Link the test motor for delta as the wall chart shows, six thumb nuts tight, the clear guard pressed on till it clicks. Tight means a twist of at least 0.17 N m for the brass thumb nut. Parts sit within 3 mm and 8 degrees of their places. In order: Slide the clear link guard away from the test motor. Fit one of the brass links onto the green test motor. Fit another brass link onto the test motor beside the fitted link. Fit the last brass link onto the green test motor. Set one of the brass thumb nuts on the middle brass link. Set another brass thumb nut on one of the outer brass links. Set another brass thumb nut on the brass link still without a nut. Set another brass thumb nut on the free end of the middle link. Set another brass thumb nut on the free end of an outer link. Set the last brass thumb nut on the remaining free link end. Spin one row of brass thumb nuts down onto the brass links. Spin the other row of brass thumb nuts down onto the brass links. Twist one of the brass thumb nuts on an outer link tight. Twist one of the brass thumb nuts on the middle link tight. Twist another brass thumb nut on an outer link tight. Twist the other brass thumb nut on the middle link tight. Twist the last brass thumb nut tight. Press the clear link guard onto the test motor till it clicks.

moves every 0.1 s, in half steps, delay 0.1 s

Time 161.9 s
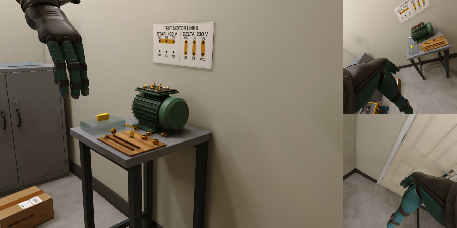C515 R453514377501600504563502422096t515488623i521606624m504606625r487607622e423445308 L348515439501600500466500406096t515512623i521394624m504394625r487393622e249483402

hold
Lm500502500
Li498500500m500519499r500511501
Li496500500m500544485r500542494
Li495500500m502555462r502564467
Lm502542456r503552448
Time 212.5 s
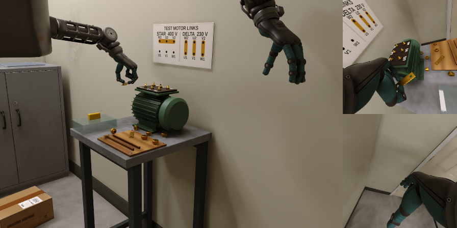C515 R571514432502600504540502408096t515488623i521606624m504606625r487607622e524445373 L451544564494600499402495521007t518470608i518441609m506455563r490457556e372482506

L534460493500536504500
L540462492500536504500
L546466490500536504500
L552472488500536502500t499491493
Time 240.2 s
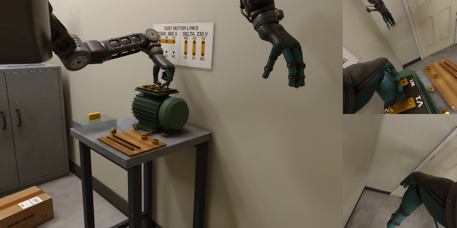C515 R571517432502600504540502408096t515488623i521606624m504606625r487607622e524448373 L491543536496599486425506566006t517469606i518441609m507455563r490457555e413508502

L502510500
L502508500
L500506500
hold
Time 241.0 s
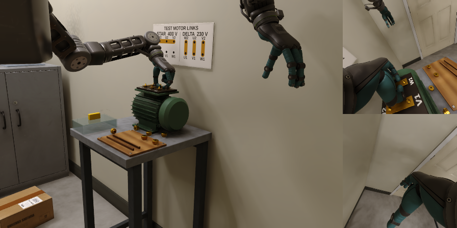C515 R571517432502600504540503408096t515488623i521606624m504606625r487607622e524448373 L491545536496599486425506566006t517469606i518441609m507455563r490457555e413508502

Lt500499499i501503498
Lt500500501i500501500
Lt500502500i500498500
Lt499505502i499496500
Lt499509500i498489499m500501503r500501503
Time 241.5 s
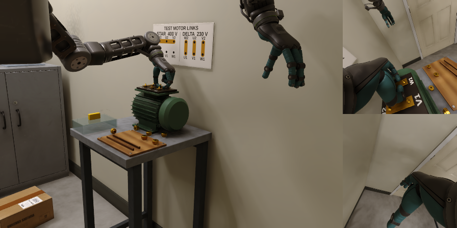C515 R571517432502600504540502408096t515488623i521606624m504606625r487607622e524448373 L491545536496599486425506566007t517469607i518441609m507455563r490457555e413508502

Lt500509500i499491499m500501506r500501505
Lt500508499i500495499r500501505
Lm500500506r500501505
L498494500m500500505r500501505
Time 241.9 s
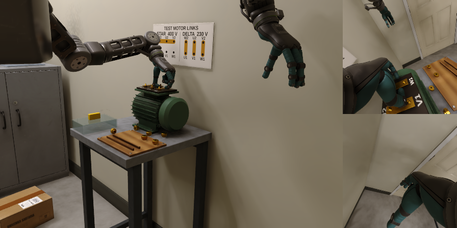C515 R571517432502600504540502408096t515488623i521606624m504606625r487607622e524448373 L491545536496599486425506566020t517478606i517431608m507456568r490458560e413508502

L500484500m500501505r500501504
L500466500t500499500r500501503
L500450500t500494500
L500448500
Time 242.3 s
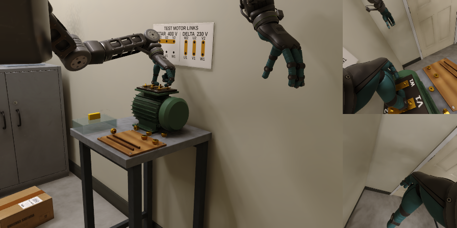C515 R571517432502600504540502408096t515488623i521606624m504606625r487607622e524448373 L491542536496599486425506566022t517480606i517431608m507457574r490459565e413507502

L500460500
L500476500
hold
hold
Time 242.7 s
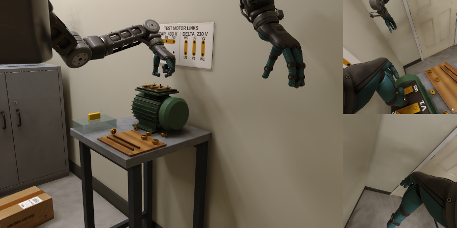C515 R571517432502600504540503408096t515488623i521606624m504606625r487607622e524448373 L491533536496599486425506566016t517475606i517431608m507457574r490460566e413505504

hold
L500500500t500500501i499499502
Lt501505509i498492510
Lt502519516i497478516
Lt499531515i499471513
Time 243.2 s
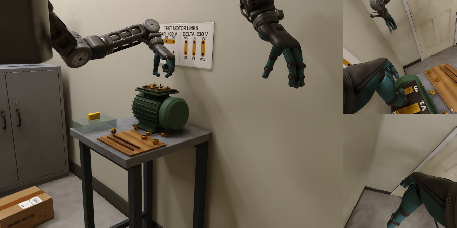C515 R571517432502600504540503408096t515488623i521606624m504606625r487607622e524448373 L491533536496599486425506566021t517477612i516426615m507457574r490460566e413505504

Lt499530508i500476506
Lt498520501i501486500
Lt498509499i500494499
Li500497499
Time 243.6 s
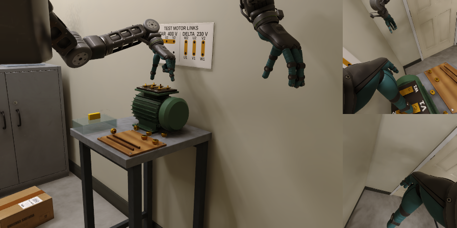C515 R571517432502600504540503408096t515488623i521606624m504606625r487607622e524448373 L491533536496599486425506566070t516511623i515395624m507457574r490460566e413505504

hold
L500502498t500492501i500504501
L494506490502500500500t500488501i500512501
L485512481504502498500t500485501i500512501
L473518465510502492500t500487500i500509499
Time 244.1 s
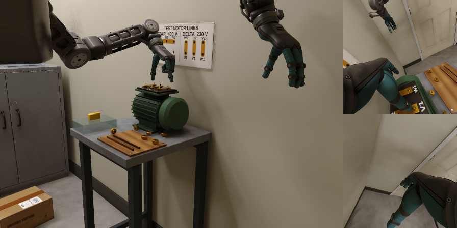C515 R571517432502600504540503408096t515488623i521606624m504606625r487607622e524448373 L490534535496599487425505566057t515503624i515405626m507457574r490460566e412506503

L466520453515502485500t500487500i500509499
L460524445519502483500t500487500i500511500
L460530445523502481500t500487500i500513500
L464536449523502481500t500499500i500505500e412536453
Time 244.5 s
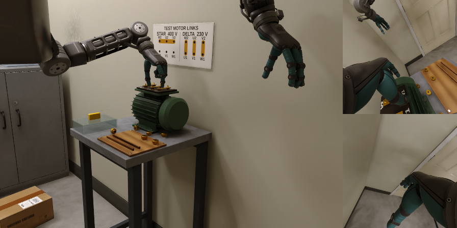C515 R571517432502600504540503408096t515488623i521606624m504606625r487607622e524448373 L483538525506600500427505568035t515487624i515417625m507457574r490460566e396512499

L468540455523502481500t500496500i500505500m500500499e426538447
L475546463523504479500t500499500i500503500m499500500
L479550469523504479500t500497500i500505500
L481554473521504481500t500496500m500500501
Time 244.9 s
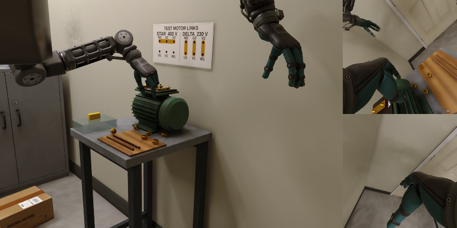C515 R571517432502600504540503408096t515488623i521606624m504606625r487607622e524448373 L477547517521596517429503570027t515483624i515424625m506457574r490460566e379520488

L485558477521502481500t501493499i501508499m500500499
L489562480523502479500t500498500i500501500m500500501
L491566486523504479500t500494499i500506499m500500499
L496570490521504479500t499502500i499497500m500500501
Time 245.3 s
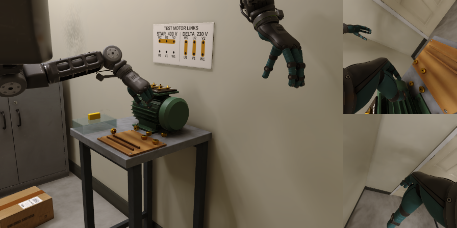C515 R571517432502600504540503408096t515488623i521606624m504606625r487607622e524448373 L475559513535588533430501572020t515478624i516429625m506457574r490460566e369526474

L500572496521504481500
L504566500515502485500
L506556504510502490500
L506540506506500496500
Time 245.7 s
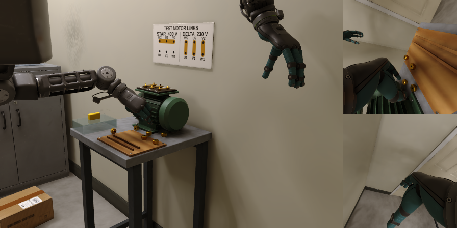C515 R571517432502600504540502408096t515488623i521606624m504606625r487607622e524448373 L475573513546578542432500573022t515479624i515427625m506457574r490460566e366531463

L504526504
L502514502
L502504502
hold
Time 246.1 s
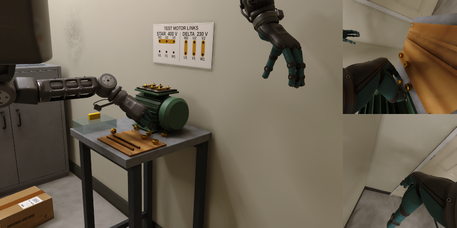C515 R571517432502600504540502408096t515488623i521606624m504606625r487607622e524448373 L476578514547577544432500573023t515479624i515427625m506457574r490460566e367532461

L500500500
hold
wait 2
L504516506t500496500i500503500
L506532512
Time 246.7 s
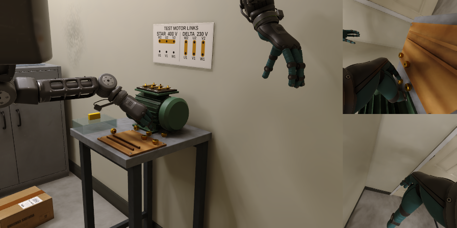C515 R571517432502600504540502408096t515488623i521606624m504606625r487607622e524448373 L476578514547577544432500573023t515479624i515427625m506457574r490460566e367532461

L508532510t500496500i500504500
L506522506t500497500i500503500
Lt500497500i500503500
L500504500t500497500i500503500
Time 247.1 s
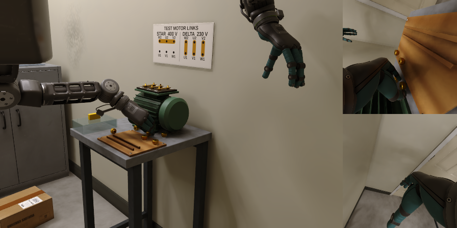C515 R571517432502600504540502408096t515488623i521606624m504606625r487607622e524448373 L477584516547577544432500573017t515475624i515430625m506457574r490460566e370534462

Lt500497500i500503500
Lt500497500i500503500
Lt500497500i500504500
L500498500t500499500i500501500
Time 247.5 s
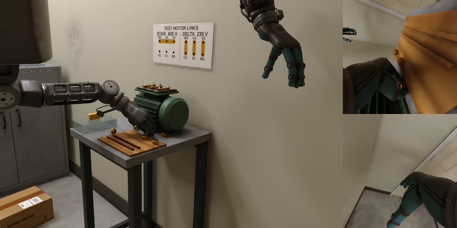C515 R571517432502600504540502408096t515488623i521606624m504606625r487607622e524448373 L477585516547577544432500573012t515472624i515433625m506457574r490460566e370534462

L500494500t501494499i501507499m500500498r500500499
L498488500t501487496i501512496m500500497r500500497
L498478498t501484495i502515495m500500497
L496470498m500500497r500500497e492498498
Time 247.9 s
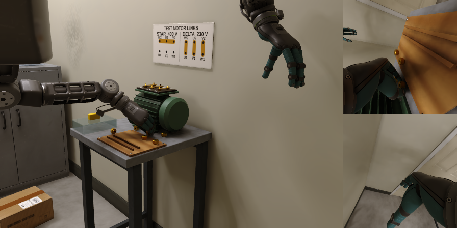C515 R571517432502600504540502408096t515488623i521606624m504606625r487607622e524448373 L477583516547577544432500573008t515469624i516436625m506457572r490460565e370533462

L496464498i502515496m500500497r500500497
L496462494m500500497
L498474496i502515495m500500497r500500497
L498490500
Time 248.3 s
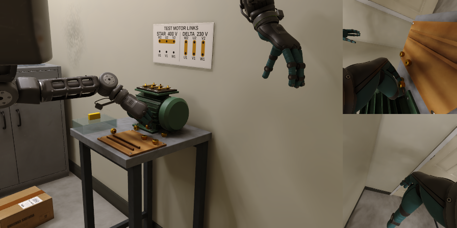C515 R571517432502600504540503408096t515488623i521606624m504606625r487607622e524448373 L477576515547577544432500573007t515468623i515437625m506457569r490460561e368533462

Lm500500497r500499497
hold
Lm500500497
Lm500499498r500499499
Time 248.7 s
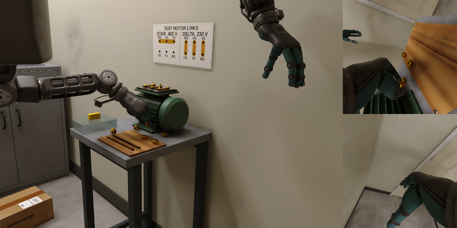C515 R571517432502600504540503408096t515488623i521606624m504606625r487607622e524448373 L476575515547577544432500573007t515469624i515437625m506457566r490459557e367532463

hold
hold
L498482498m500499499r499499499
L496460500
L494434504
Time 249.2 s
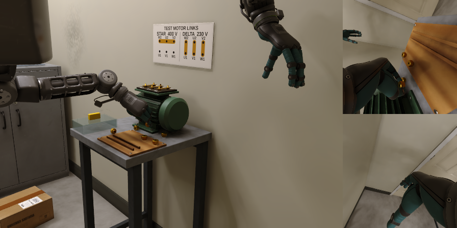C515 R571517432502600504540502408096t515488623i521606624m504606625r487607622e524448373 L476574515547577544432500573007t515468624i515437625m506456563r490458556e367532463

L494416510
L499404518
L501400528
L508400540e518480549
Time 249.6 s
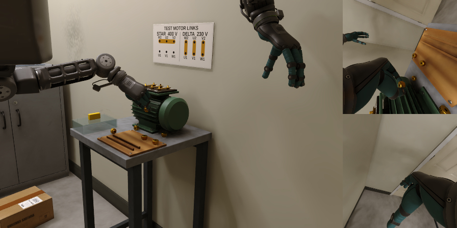C515 R571517432502600504540503408096t515488623i521606624m504606625r487607622e524448373 L475557517547577544432500573008t515468624i515437625m506455563r489457556e365528468

L514406550498500498500
L520418563
L527430575498500500500
L533452585
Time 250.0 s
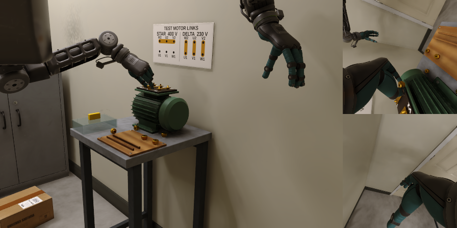C515 R571517432502600504540502408096t515488623i521606624m504606625r487607622e524448373 L478538527547577543432501573008t515468624i515437625m506455563r489457556e370523480

L537472589
L535498577
L528518561500500500500
L517528537
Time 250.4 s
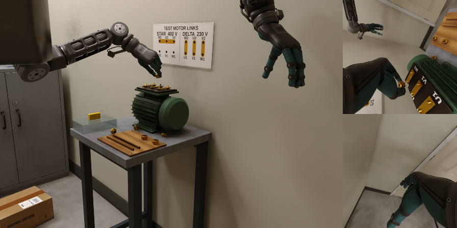C515 R571517432502600504540502408096t515488623i521606624m504606625r487607622e524448373 L485531545547577542432501573008t515468624i515437625m506455563r489457556e381516493

L509526516
L502518504
hold
hold
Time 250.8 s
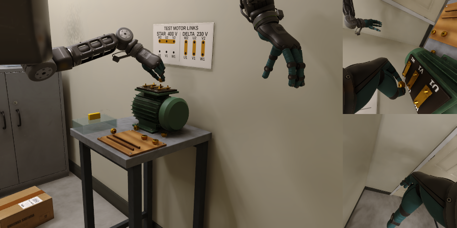C515 R571517432502600504540502408096t515488623i521606624m504606625r487607622e524448373 L488536550547578542432501574008t515468624i515437625m506455563r489457556e385516494

hold
hold
L500506500
L498510500
L498512500
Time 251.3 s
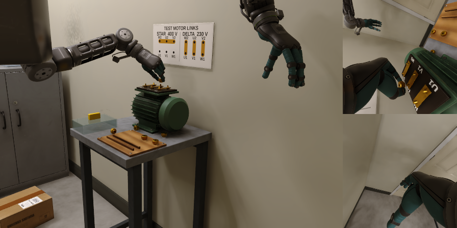C515 R571517432502600504540503408096t515488623i521606624m504606625r487607622e524448373 L488537550547577542432501573008t515468624i515437625m506455563r489457556e385517494

L498510500
L500508500
L500506502
hold
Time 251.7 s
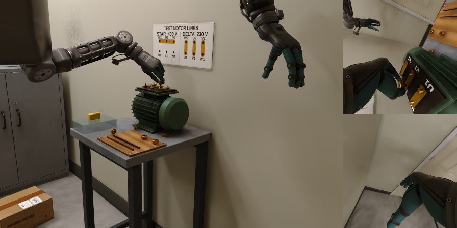C515 R571517432502600504540503408096t515488623i521606624m504606625r487607622e524448373 L487539550547577542432501573008t515469624i515437625m506455563r489457556e385517493

L502502500
hold
L500502500
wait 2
Lt500492498i501507498
Lt501500500i500501500
Lt500502500i500498500
Lt500504500i500496500
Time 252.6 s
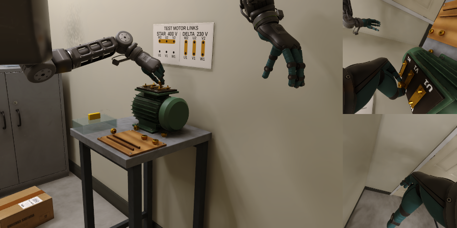C515 R571517432502600504540503408096t515488623i521606624m504606625r487607622e524448373 L487539550547577542432501573009t515470624i515436625m506455563r489457556e385517493

Lt500508500i500492500m500500502r500501502
Lt500508500i500492500m500501507r501502506
Lm500502507r501503507
Lm500501508r501502506
